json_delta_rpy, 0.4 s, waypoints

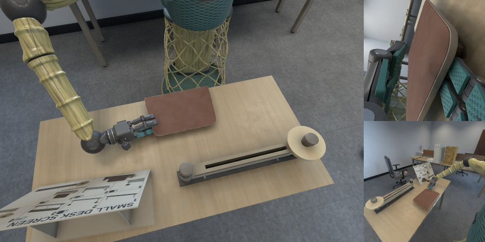R 681 -264 796, -34 93 -16, 6 -14 -99, 55. Base. Camera 1043 -153 1507, -46 2 -89, 7 100 -1

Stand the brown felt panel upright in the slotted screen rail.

{"arm": {"position": {"x": -1.2, "y": 3.0, "z": 7.1}, "grip": 0.22}}
